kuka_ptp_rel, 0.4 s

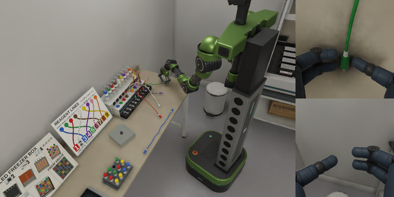R joints 76 -16 106 83 -58 3, 329 -639 930, 53 -84 -7, -84 -54 8, 22, tips 0 -20 130, 12 19 131, -12 19 131. L joints -25 25 71 -23 -63 -154, 636 19 811, -1 12 -99, 100 -1 -1, 22, tips 0 20 129, 12 -19 131, -12 -19 131. Torso joints 616. Base. Camera -507 1256 2121, 56 -49 -67, -71 -70 -7

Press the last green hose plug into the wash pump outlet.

R: GRIP(22.4)
L: PTP_REL {A1 0.07, A2 0.03, A3 -0.59, A4 -0.09, A5 0.54, A6 0.18}
L: GRIP(22.4)
